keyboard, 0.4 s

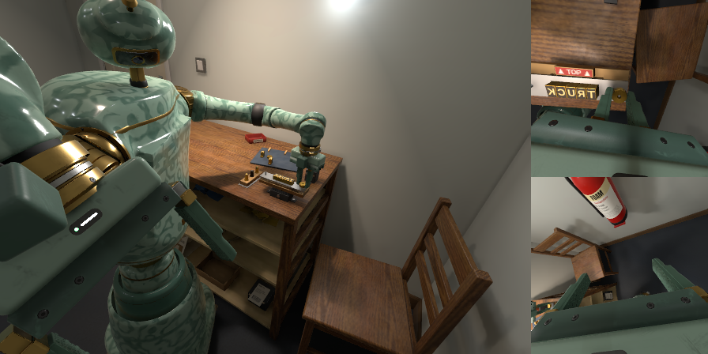R -60 205 122, 58 81 -6, -47 27 -84, 110. L 165 442 733, 0 100 1, 77 0 -63, 25. Base. Camera 532, 3 50 86, 100 -6 0

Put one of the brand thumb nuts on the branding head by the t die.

L> r2 e6 x25
